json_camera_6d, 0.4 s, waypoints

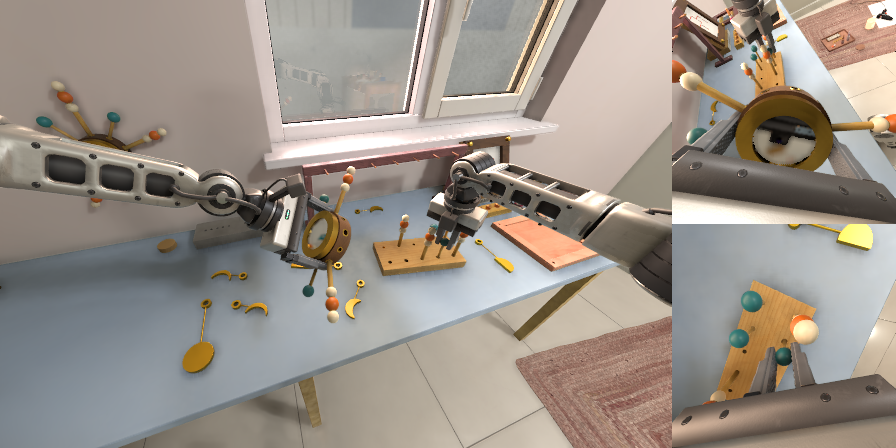R 284 46 583, 8 73 68, 70 45 -56, 20. L -19 28 451, 73 36 58, -12 90 -41, 104. Base. Camera 486, 0 -78 -63
{"right": {"position": [0.284, 0.046, 0.583], "rotation": [0.712, -0.518, 0.475, 0.698, 0.449, -0.557], "gripper": 0.020}, "left": {"position": [-0.019, 0.028, 0.451], "rotation": [0.674, -0.233, -0.701, -0.119, 0.902, -0.414], "gripper": 0.104}, "base": [0.000, 0.000, 0.000]}

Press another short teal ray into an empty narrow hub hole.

{"right": {"position": [0.268, -0.052, 0.499], "rotation": [0.716, -0.476, 0.510, 0.698, 0.468, -0.542], "gripper": 0.000}, "left": {"position": [-0.019, 0.027, 0.450], "rotation": [0.673, -0.233, -0.702, -0.118, 0.903, -0.413], "gripper": 0.094}, "base": [0.000, 0.000, 0.000]}
